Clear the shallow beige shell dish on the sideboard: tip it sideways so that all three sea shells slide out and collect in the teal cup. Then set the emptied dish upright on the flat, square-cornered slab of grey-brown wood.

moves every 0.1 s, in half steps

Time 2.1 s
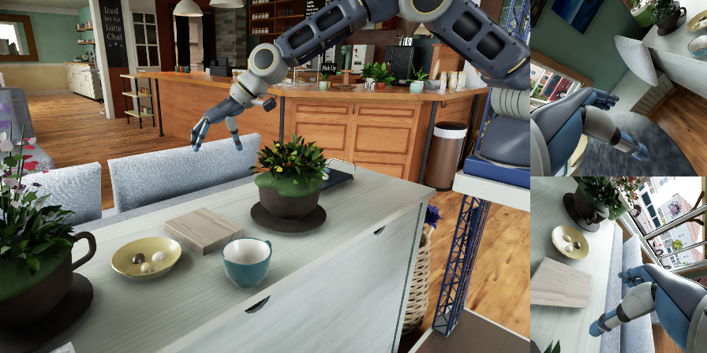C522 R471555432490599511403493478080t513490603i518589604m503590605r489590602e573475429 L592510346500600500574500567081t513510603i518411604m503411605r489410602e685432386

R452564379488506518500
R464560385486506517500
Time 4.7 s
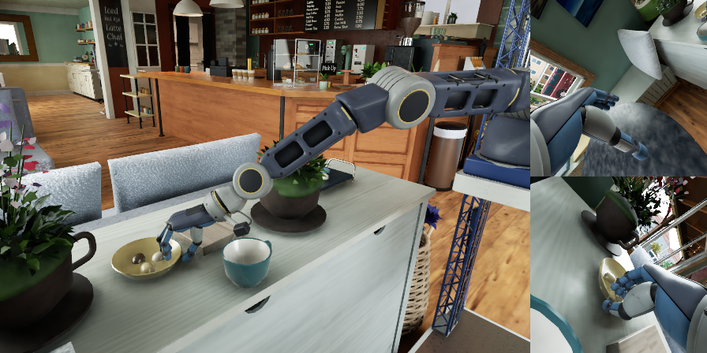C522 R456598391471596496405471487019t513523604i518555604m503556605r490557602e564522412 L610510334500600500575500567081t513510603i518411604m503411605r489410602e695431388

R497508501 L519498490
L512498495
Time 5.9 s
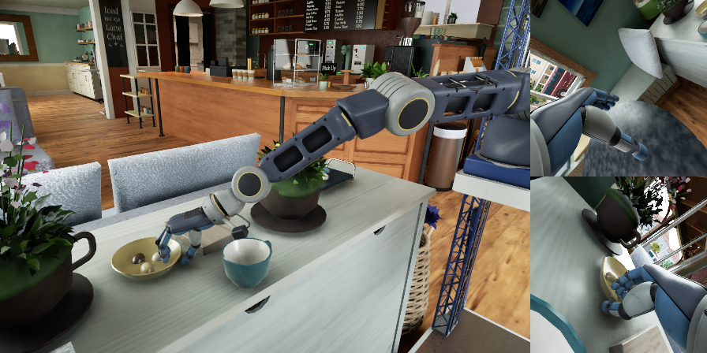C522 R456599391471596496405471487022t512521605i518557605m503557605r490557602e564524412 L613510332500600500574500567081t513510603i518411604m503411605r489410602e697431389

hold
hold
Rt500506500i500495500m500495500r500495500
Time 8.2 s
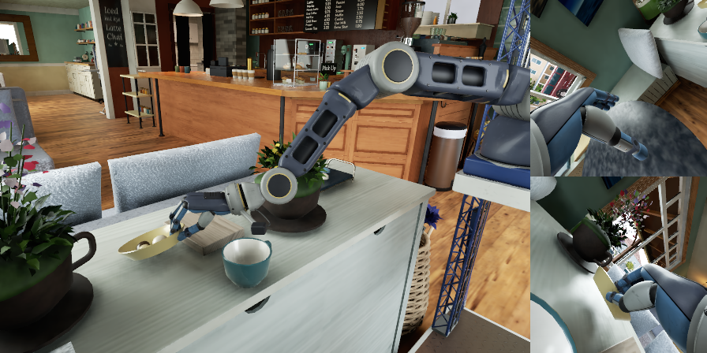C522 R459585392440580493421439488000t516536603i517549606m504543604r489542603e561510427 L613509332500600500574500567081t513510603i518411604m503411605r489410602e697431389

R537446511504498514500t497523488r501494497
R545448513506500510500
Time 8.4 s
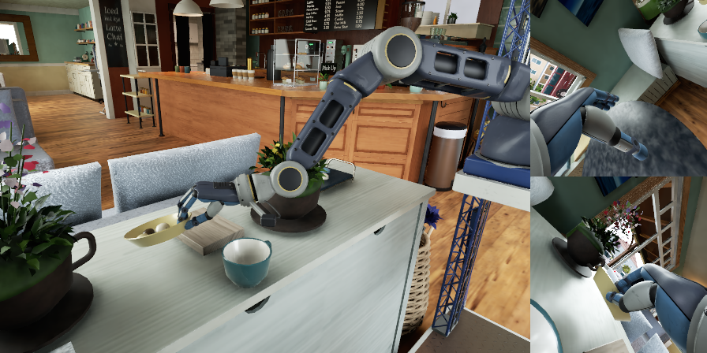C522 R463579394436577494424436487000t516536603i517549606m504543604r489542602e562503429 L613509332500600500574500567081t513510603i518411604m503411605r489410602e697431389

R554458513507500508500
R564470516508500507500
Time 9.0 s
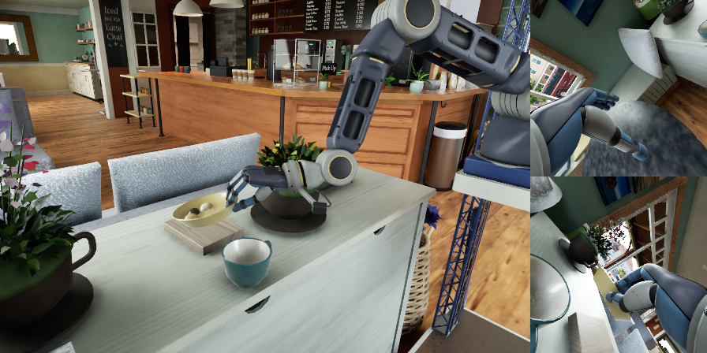C522 R487573399433574502427435479000t516536603i517548606m504543604r490542603e568485430 L613509332500600500574500567081t513510603i518411604m503411605r489410602e697431389

R584498521512500502500t495523488e512472502
R580498520513500500500
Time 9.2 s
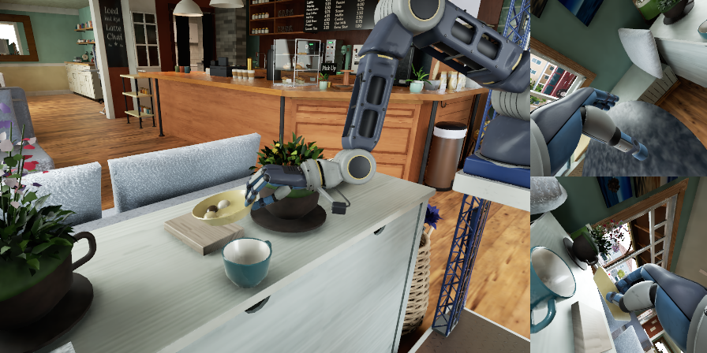C522 R494573401433574505427436477000t516536603i517548606m504543604r490542603e570481430 L613509332500600500574500567081t513510603i518411604m503411605r489410602e697431389

R569498512518500501500
R556498505523502503500
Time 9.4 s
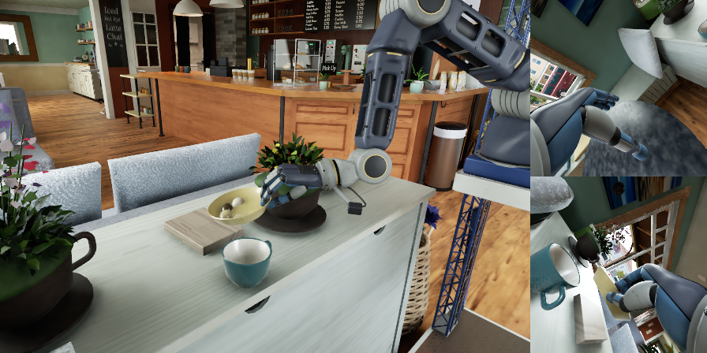C522 R504573403433573511427438471000t515536603i517548606m504543604r490543603e571478429 L613509332500600500574500567081t513510603i518411604m503411605r489410602e697431389

R540496497528502504500
R526494489530500503500t494523487m500496498r500493496
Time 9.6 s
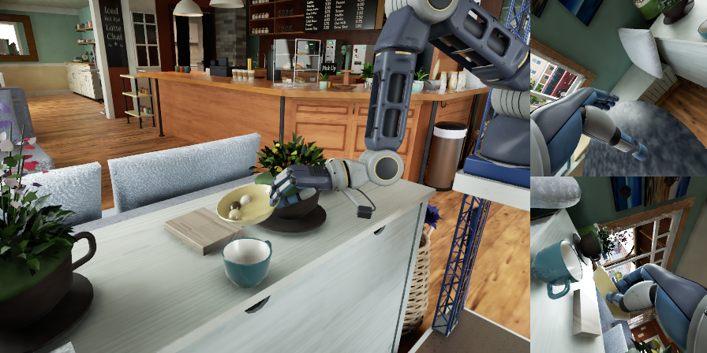C522 R507573402432571519428441465000t515536603i517548606m504543604r490543603e573477425 L613509332500600500574500567081t513510603i518411604m503411605r489410602e697431389

R518496487530500503500
R514496487526500503500
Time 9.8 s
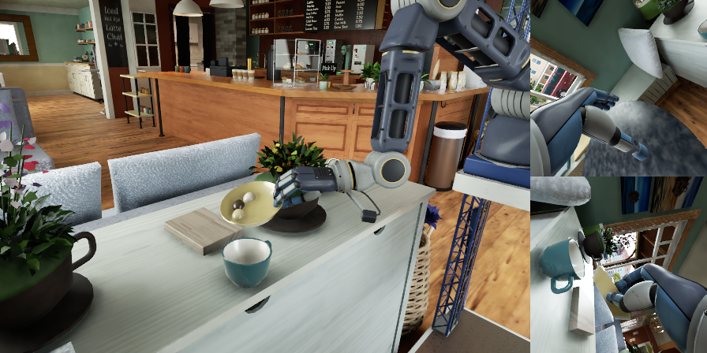C522 R509573401432568527428445458000t514536603i517548606m503543604r488543603e574476420 L613509332500600500574500567081t513510603i518411604m503411605r489410602e697431389

R509496491520500502500t494522488i499479489r502491495
R506496497512500502500
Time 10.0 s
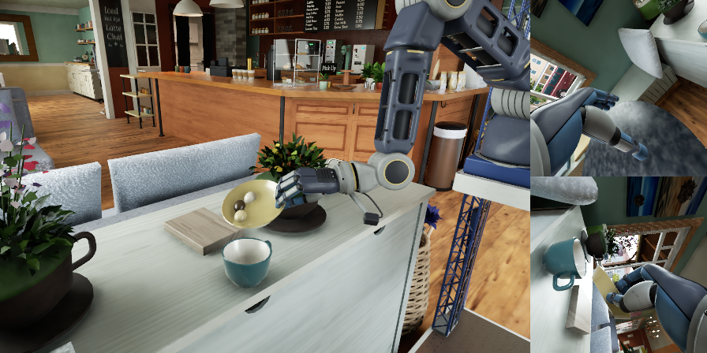C522 R510572400432566532428447455000t514535603i518548606m503543604r488543603e575476417 L613509332500600500574500567081t513510603i518411604m503411605r489410602e697431389

hold
Ri498481491m501497499r503490495
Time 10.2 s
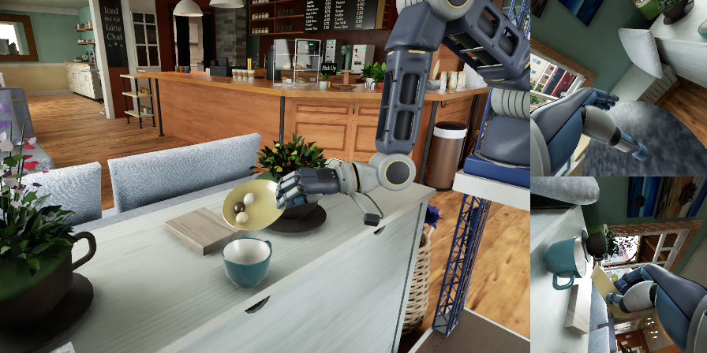C522 R510572400432565532428448454000t514535603i519547605m503543604r488544603e575476417 L613509332500600500574500567081t513510603i518411604m503411605r489410602e697431389

hold
hold
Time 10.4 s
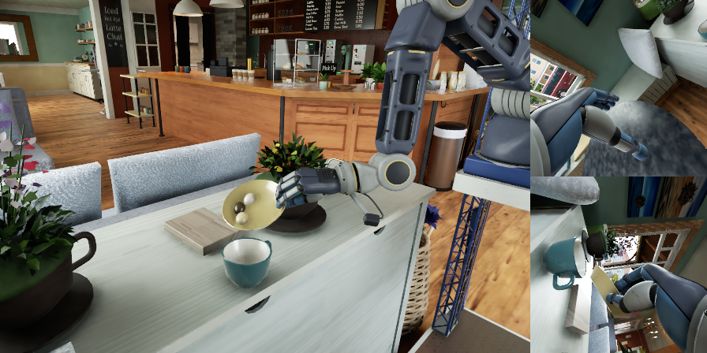C522 R510572400432565532428448454000t514535603i517548606m504543605r490544603e575476417 L613509332500600500574500567081t513510603i518411604m503411605r489410602e697431389

R503498499504500502500
R504498497508500502500
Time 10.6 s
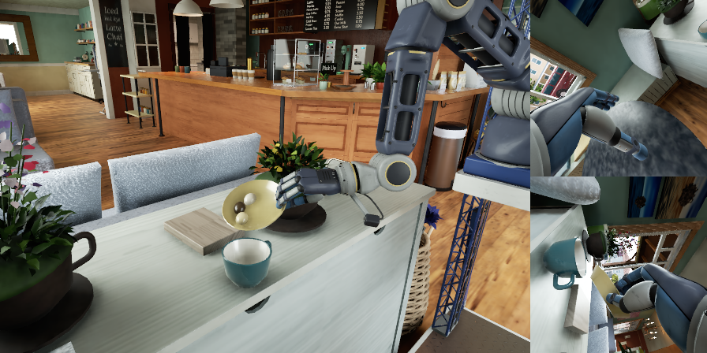C522 R510572400431565533428448453000t514535603i517548606m504543605r490544603e575476416 L613509332500600500574500567081t513510603i518411604m503411605r489410602e697431389

R507498495515500501500
R507496495524500502500t493523488i499480490r501490494
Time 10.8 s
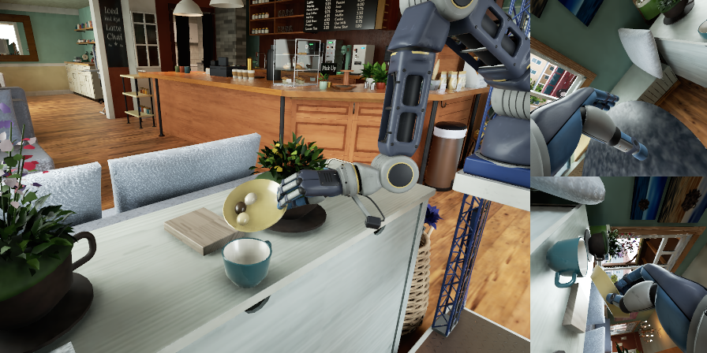C522 R511573399431562538428452450000t514535603i517548606m504543605r490544603e576476414 L613509332500600500574500567081t513510603i518411604m503411605r489410602e697431389

R502496492530500503500
R497496489532502504500
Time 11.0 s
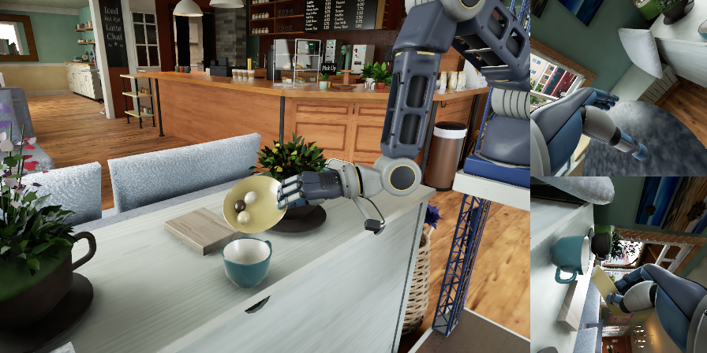C522 R510572398431557545429458444000t513535603i517547606m504543605r488544603e577477411 L613509332500600500574500567081t513510603i518411604m503411605r489410602e697431389

R494496490532502504500
R492494489532500504500r503489494e506510476
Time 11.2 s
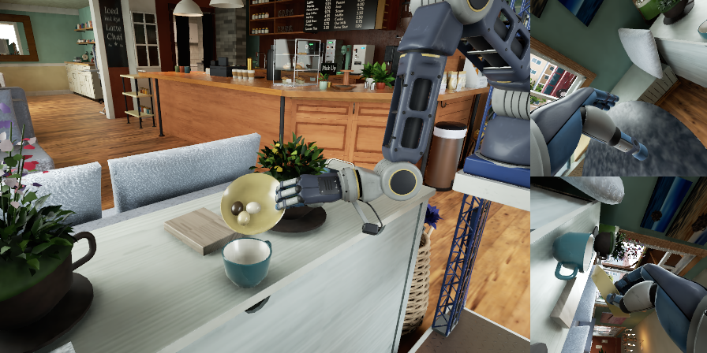C522 R509572398431552551429463441000t513535603i517547606m504543605r488544603e578478407 L613509332500600500574500567081t513510603i518411604m503411605r489410602e697431389

R492494489532500504500
R494494490530500503500
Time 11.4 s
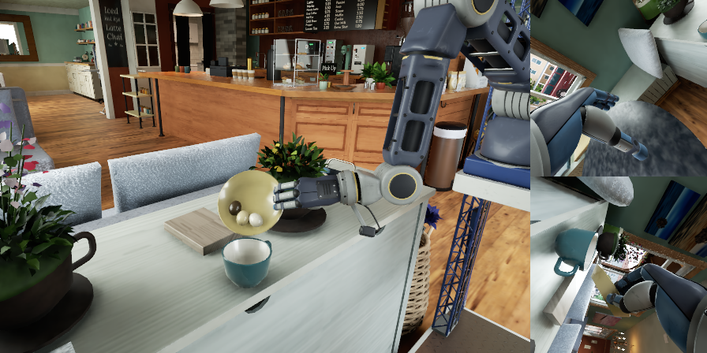C522 R508571396431543558429472436000t513535603i517547606m504543605r489544603e579479405 L613509332500600500574500567081t513510603i518411604m503411605r489410602e697431389

R495496488528500504500
R494498490526500503500
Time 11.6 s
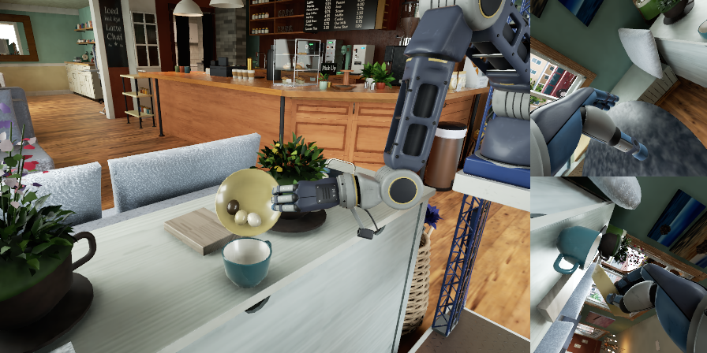C522 R507571395430536562429478433000t513535603i517547605m504543605r489544603e580480401 L613509332500600500574500567081t513510603i518411604m503411605r489410602e697431389

R496498491526500503500
R497498489526500503500
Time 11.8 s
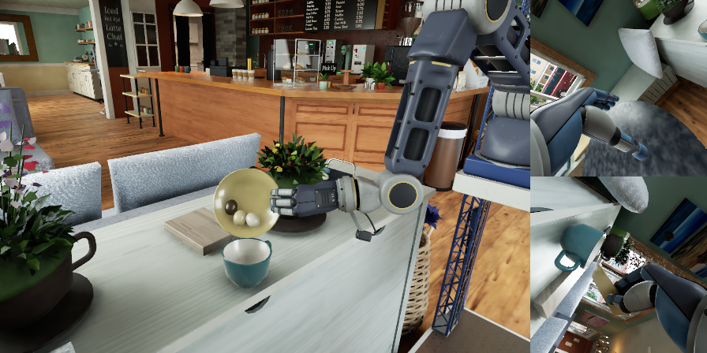C522 R507571394430529565429485431000t513535604i517547605m504543605r489544603e580481399 L613509332500600500574500567081t513510603i518411604m503411605r489410602e697431389

R498496487526500503500
R500496487526500503500
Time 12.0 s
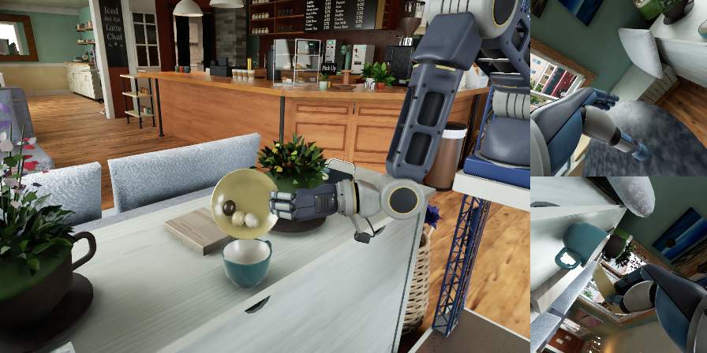C522 R506571393430524567429490430000t513534604i517546605m504543605r489544603e581483396 L613509332500600500574500567081t513510603i518411604m503411605r489410602e697431389

R500496487526500503500t493523488i499482491m500498499r503488493
R500494487526500503500
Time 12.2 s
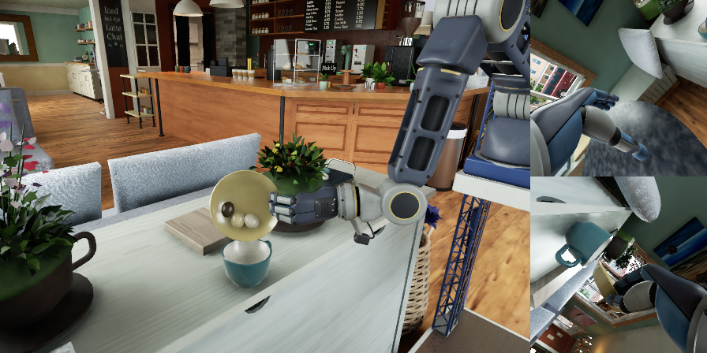C522 R506570392430517569429497429000t513534604i517546605m504543605r489545603e582484393 L613509332500600500574500567081t513510603i518411604m503411605r489410602e697431389

R503494486525500504500
R503496486525500504500t494525487i499484492r500489494
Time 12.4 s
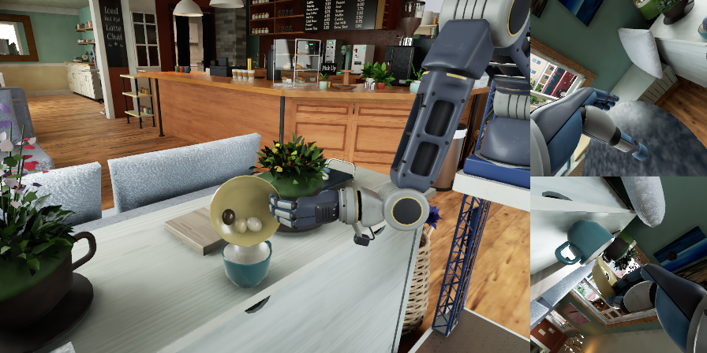C522 R506570390430508571429505429000t511533604i518544604m504544605r492546603e583486390 L613509332500600500574500567081t513510603i518411604m503411605r489410602e697431389

R502496483526500503500i499486493r499490494
R502496483529500502500
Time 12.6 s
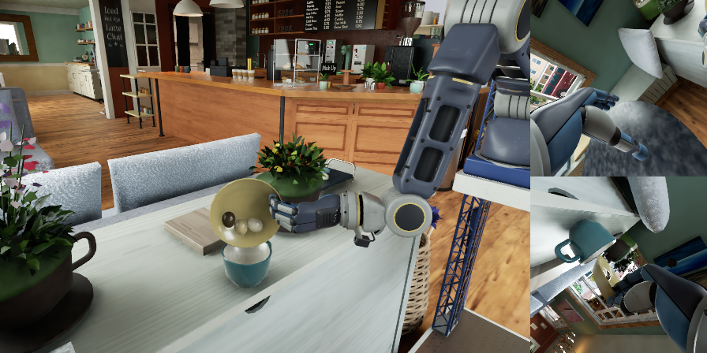C522 R506569387430500571429512430000t510533604i515544604m504544605r489546603e585488388 L613509332500600500574500567081t513510603i518411604m503411605r489410602e697431389

R504498484530500503500t498526487i500486493r502487493
R505496482530500503500i502484492
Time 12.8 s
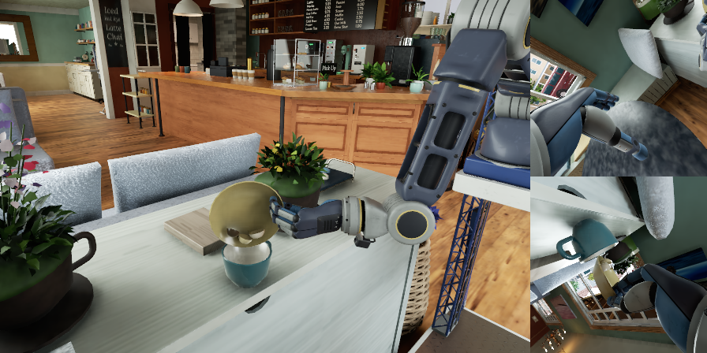C522 R506569386430491571429520432000t510532604i518544604m504544605r490546603e586490385 L613509332500600500574500567081t513510603i518411604m503411605r489410602e697431389

R505498482529500505500i500486493r502488493e507518483
R504498484525500504500i498489495r501489493e503520486
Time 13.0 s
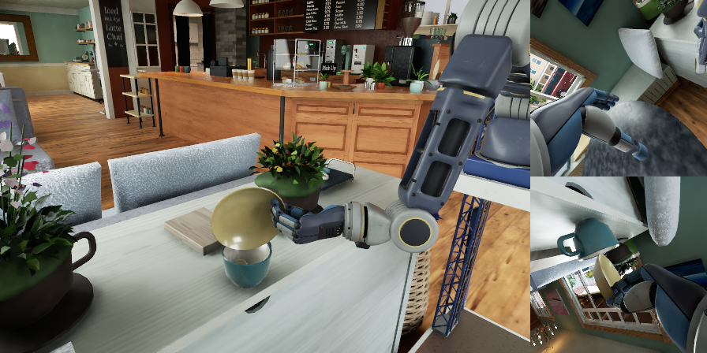C522 R507569383430483569429527435000t510532604i518543604m504544605r490546602e587492383 L613509332500600500574500567081t513510603i518411604m503411605r489410602e697431389

R503498490517500502500e505516487
R503498495511500501500
